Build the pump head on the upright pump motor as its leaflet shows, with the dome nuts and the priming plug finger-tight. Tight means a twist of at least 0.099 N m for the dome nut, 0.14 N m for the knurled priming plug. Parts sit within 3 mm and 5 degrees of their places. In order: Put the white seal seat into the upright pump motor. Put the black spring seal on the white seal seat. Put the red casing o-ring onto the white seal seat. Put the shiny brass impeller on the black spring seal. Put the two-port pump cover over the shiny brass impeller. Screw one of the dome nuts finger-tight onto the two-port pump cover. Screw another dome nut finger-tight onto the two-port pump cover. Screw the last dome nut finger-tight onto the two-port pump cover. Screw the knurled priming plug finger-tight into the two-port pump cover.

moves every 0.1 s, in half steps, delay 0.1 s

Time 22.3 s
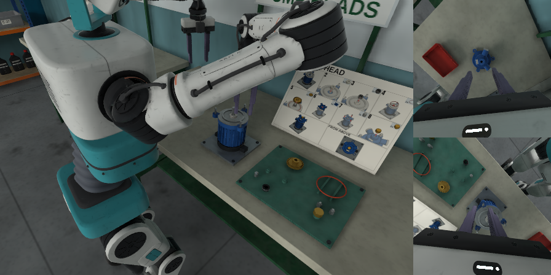C539 R534611416500600501401500517034e542529342 L493603514500600500596500529060e418537512

R539550406498498500500e502534408
R536558410
R534564414500498500500e498562416
R534568416e494574417
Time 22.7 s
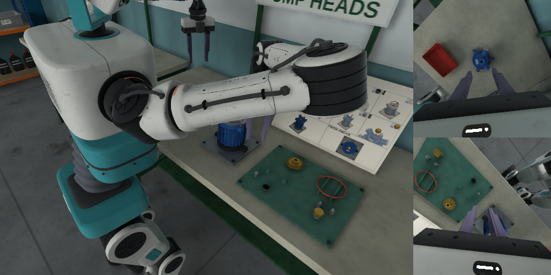C539 R542623396500600501401500516034e542539322 L493603514500600500596500529060e418537512

R534570418e487576425
R529570428498500500500e484562441
R524566442e483550453
R517556463e490534475
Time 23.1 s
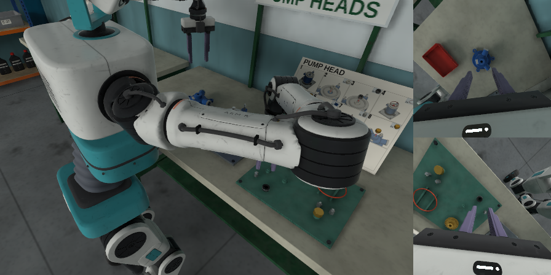C539 R548639380499600501401499516034e539553308 L493603514500600500596500529060e418536512

R507544484e498518494
R502526496
R500510500
R500502500
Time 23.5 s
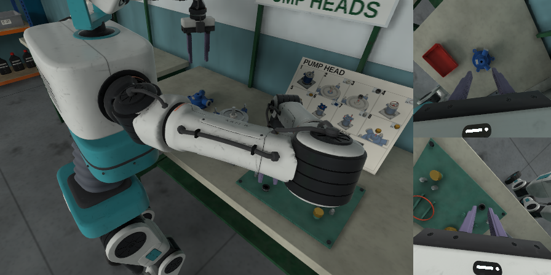C539 R549645378500600500401500516034e539556307 L493603514500600500596500529060e418536512

hold
hold
R500516500500498500500
R502536500
R502540500
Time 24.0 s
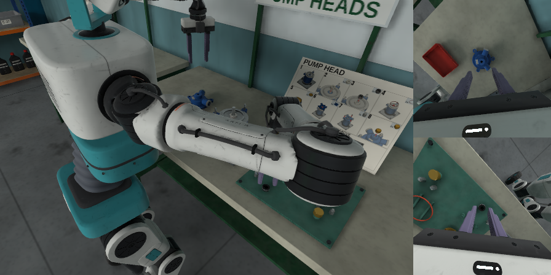C539 R549649378500600500401500515034e539556308 L493603514500600500596500529060e418536512

R500532500
R500520500
hold
hold
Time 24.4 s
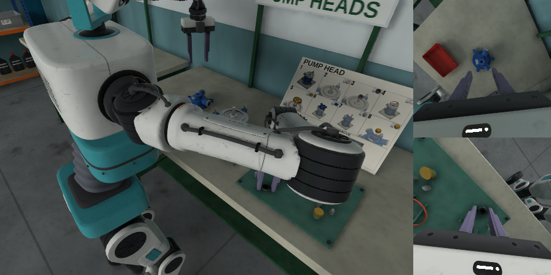C539 R549653378500600500401500515034e540558309 L493603514500600500596500529060e418536512

R498500500500500500466
hold
hold
hold
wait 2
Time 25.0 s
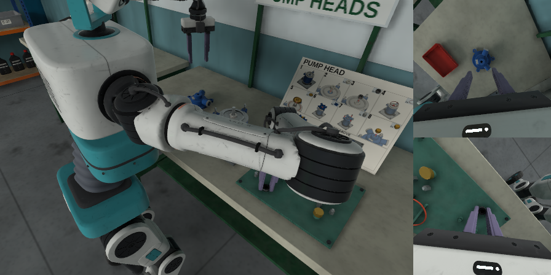C539 R549653378500600500401500515022e540558309 L493603514500600500596500529060e418536512

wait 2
R500476502
R497450508500498500500
R490430525500494500500
R481422545498488500500
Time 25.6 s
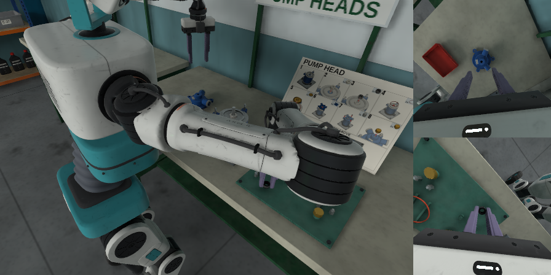C539 R549646380500600501401500514022e540556309 L493603514500600500596500529060e418536512

R476420558498484500500e519460547
R473424564500482500500e518456555
R471426568500480500500
R471428570500478502500
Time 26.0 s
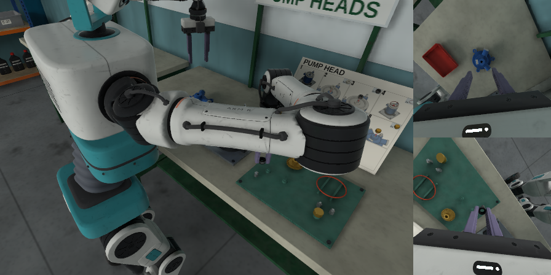C539 R544629393501600500400501501022e544547321 L493603514500600500596500529060e418536512

R471432572500478502500
R469436576500478500500
R468442580502480500500
R466450586502480500500e498462584
